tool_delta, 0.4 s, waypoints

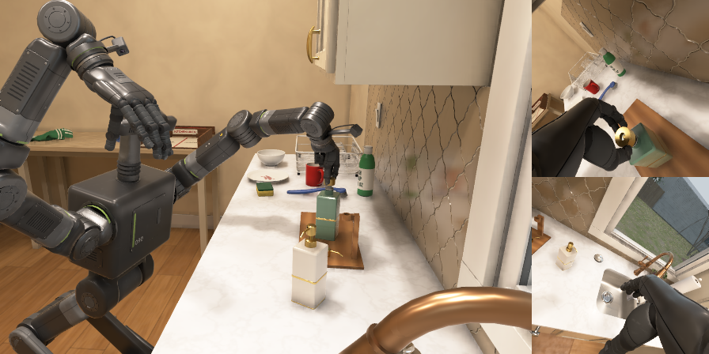R -222 147 665, 0 100 0, 94 0 -35, 96, tips 15 -12 123, 21 106 124, 4 106 125, -13 107 122, -28 104 102. L 193 344 1128, 1 100 3, -40 3 -92, 27, tips 15 -25 124, 24 -67 125, 6 -67 125, -10 -43 56, -22 -42 51. Base. Camera 546, 0 29 96, 100 0 0

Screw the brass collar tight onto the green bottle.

R500500500500500500500 L500501519500500500485t502484496i499508498m500507497r500501500l500500500 B500500500
